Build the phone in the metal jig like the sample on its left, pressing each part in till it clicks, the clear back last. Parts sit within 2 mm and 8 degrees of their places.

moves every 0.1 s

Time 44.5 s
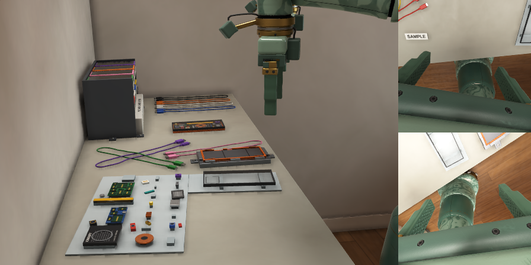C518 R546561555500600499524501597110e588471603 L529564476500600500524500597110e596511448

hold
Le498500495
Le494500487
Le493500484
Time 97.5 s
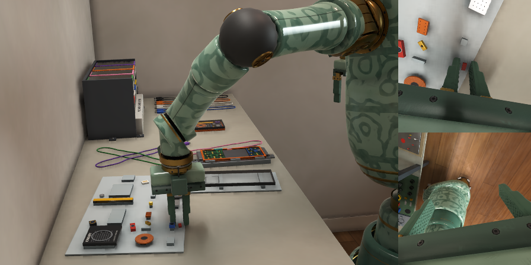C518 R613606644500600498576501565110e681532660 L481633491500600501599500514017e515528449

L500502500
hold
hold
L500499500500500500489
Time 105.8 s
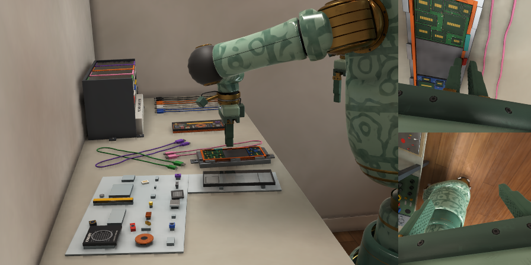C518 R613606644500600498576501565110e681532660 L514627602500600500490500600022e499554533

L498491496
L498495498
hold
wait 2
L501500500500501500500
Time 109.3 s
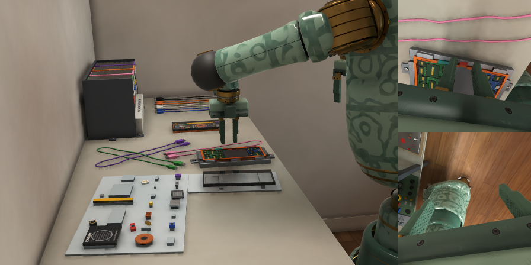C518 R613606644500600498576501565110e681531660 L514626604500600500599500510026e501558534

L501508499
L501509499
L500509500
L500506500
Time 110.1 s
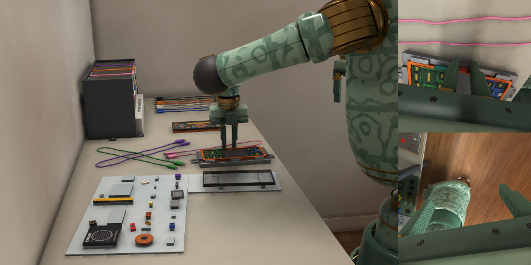C518 R613606644500600498576501565110e681531660 L514631604500600500599500511019e502560534

hold
L500499500500500500496
hold
L500500500500500500496
L500500499500500500504
L501499499
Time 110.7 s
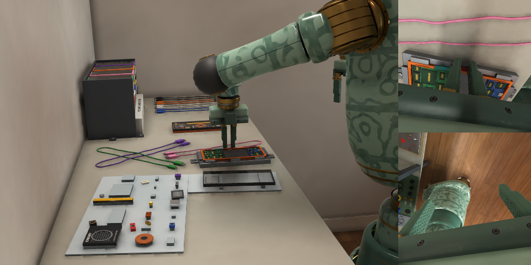C518 R613606644500600498576501565110e681531660 L514631604500600500599500511013e502560534

L500496500
L500493500
L501491499
L501490496
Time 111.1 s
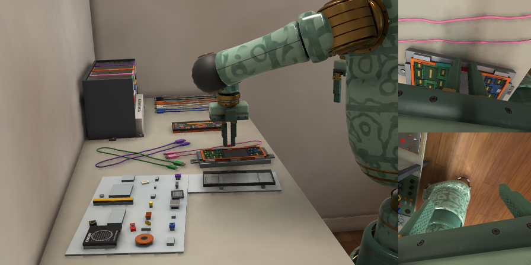C518 R613606644500600498576501565110e681531660 L514628604500600500599500511013e501559534

L501493489
L502497483
L502501482
L502503485
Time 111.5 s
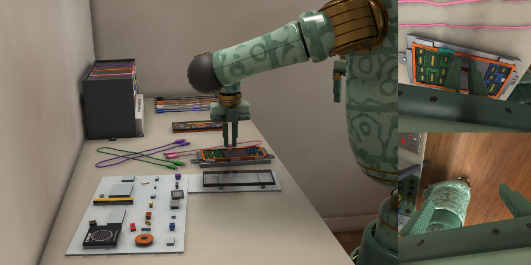C518 R613606644500600498576501565110e681531660 L515627597500600500599500511013e499558528

L501502491
hold
hold
hold
L501503500
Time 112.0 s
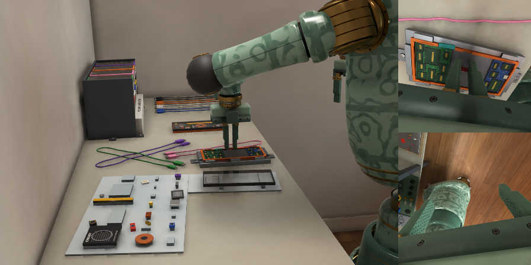C518 R613606644500600498576501565110e681531660 L515628596500600500599500511013e498558526

L501506500
L500506500500500501500
L500504500500500501510
L500501500500500500506
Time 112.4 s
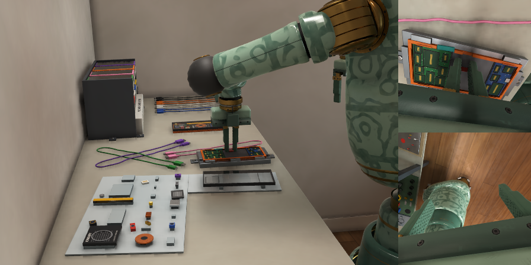C518 R613606644500600498576501565110e681531660 L515630596499600500599501511018e499559527

hold
hold
hold
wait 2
L501496499
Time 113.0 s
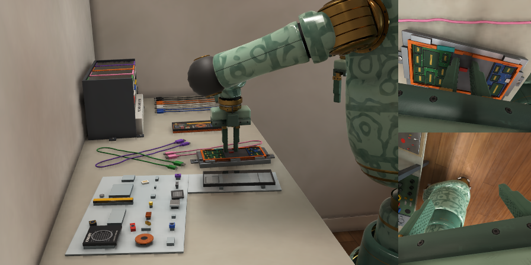C518 R613606644500600498576501565110e681531660 L515630596499600500599501511019e499559527

L501493499
L500494500500496500500
L500497500500492500503
L500499500500488500500
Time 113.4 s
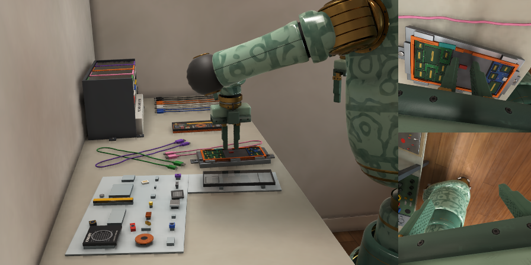C518 R613606644500600498576501565110e681531660 L515628596499600500599501517022e498558527

L500498499500484500500
L500498499500482500500
L501498499500482500500
L501498499500482500500
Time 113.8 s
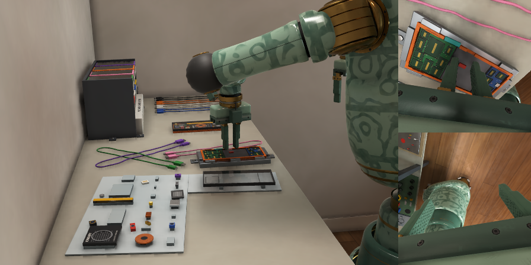C518 R613606644500600498576501565110e681531660 L515628596499600500592501538022e498557527

L500498499500483500500
L500499499500483500500
L501499499500482500500
L501498499500482500500
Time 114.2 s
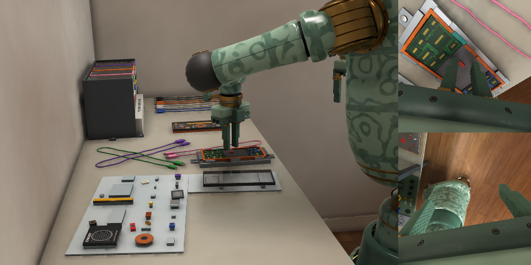C518 R613606644500600498576501565110e681531660 L515627595499600500579501561022e498556526

L500498498500482500500
L500498498500483500500
L500498499500483500500
L500499499500482500500
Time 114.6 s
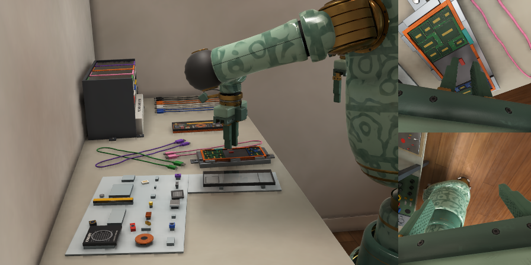C518 R613606644500600498576501565110e681531660 L515626595500600500556501583022e497555526

L501499498500482500500
L501499498500483500500
L500499498501483500500
L500499498501483500500
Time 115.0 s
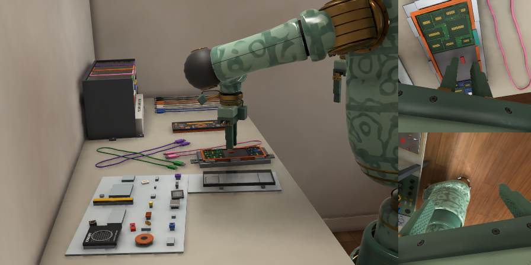C518 R613606644500600498576501565110e681531660 L515626594500600500532500595022e497555526

L500499498500482500500
L501499499500482500500
L501499499500483500500
L500500499500483500500
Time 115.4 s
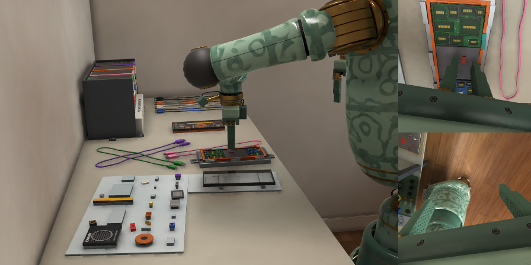C518 R613606644500600498576501565110e681531660 L516626594500600500505500600022e497554525

L500500499500484500500
L500499499500490500500
hold
hold
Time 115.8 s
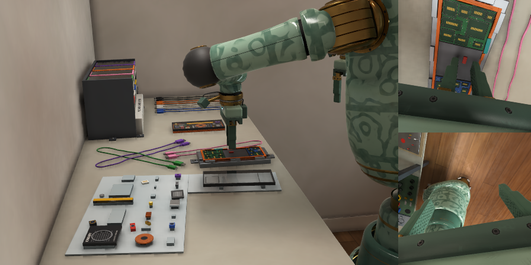C518 R613606644500600498576501565110e681531660 L515626593500600500489500599022e496554525

hold
L500505500500502500495
L500509500500504500500
L500509499
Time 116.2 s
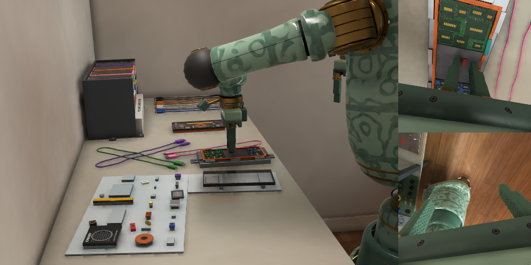C518 R613606644500600498576501565110e681531660 L515629593500600500493500600017e497555525

L500507499
hold
L501501500
L501500500500500500489
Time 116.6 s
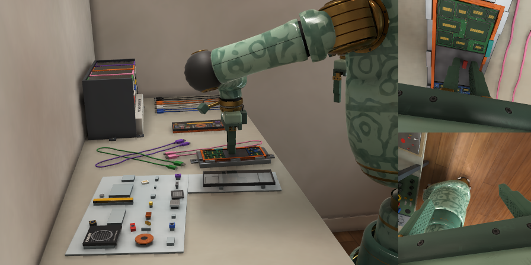C518 R613606644500600498576501565110e681531660 L515630593500600500493500600011e497556525

hold
hold
hold
L500499500500500501497
L500499500500500501504
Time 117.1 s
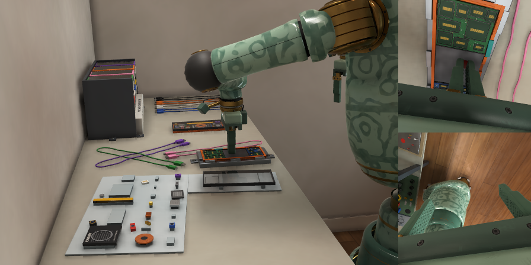C518 R613606644500600498576501565110e681531660 L515630593500600500493500600006e497556526

L500499500500500500500
L500496499
L500492501
L500491508500499500500
